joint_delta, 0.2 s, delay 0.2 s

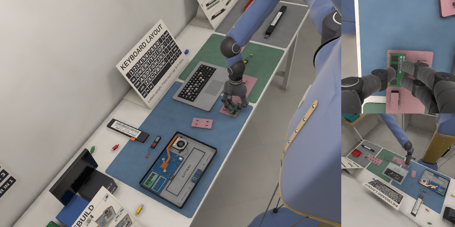R joints 81 72 -119 130 -61 -26 153, 428 -408 37, 1 1 -100, 98 -19 1, 7, tips 0 -15 177, 15 14 179, -15 15 178. Torso joints 818. Base. Camera 207 581 1239, 33 -55 -77, -92 -35 -14

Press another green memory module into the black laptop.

R515509512517473511516493t500508497i500492497m500494497 B500500500
